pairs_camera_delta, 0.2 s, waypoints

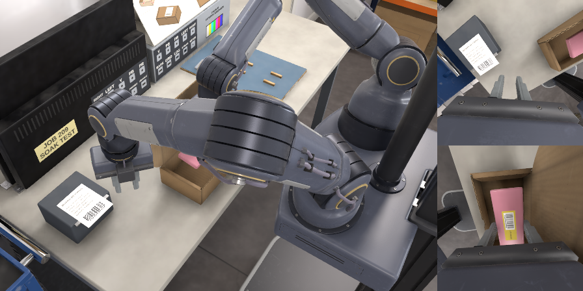R -33 -10 1062, -13 62 77, -82 -51 27, 58. L -194 82 887, -9 60 79, 95 -19 25, 26. Base. Camera 875, 3 -68 -74

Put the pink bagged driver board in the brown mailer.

R: position x=-3 y=+41 z=+45 rotation rx=+0.2 ry=+0.5 rz=+0.6 grip=-2 | L: position x=+0 y=+0 z=+0 rotation rx=+0.4 ry=-0.1 rz=+0.0 | base forward=+0 left=+0 turn_left=+0.0
